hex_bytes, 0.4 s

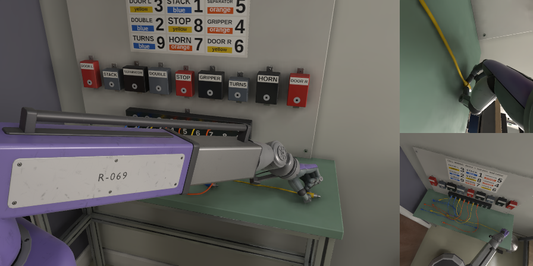R 315 567 763, 54 80 -26, 44 0 90, 0, tips 18 37 103, 20 60 103, 6 32 75, -8 28 67, -16 31 58. Base. Camera 1367, 0 42 91, 100 1 0

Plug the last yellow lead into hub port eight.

A318035CD800800800FFC7FE7C582A7FB8368238038017DE8028037E4800800800800800800
